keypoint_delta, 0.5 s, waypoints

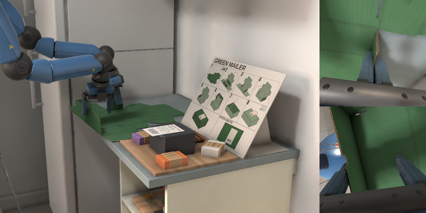R -254 454 1582, -19 93 32, 90 3 43, 94. L -185 469 1775, 21 97 10, -46 1 89, 7. Base. Camera 1350, 0 27 96, 100 0 0

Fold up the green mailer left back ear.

R508538491518509488502497499 L503504500499500494493500505 B500499499
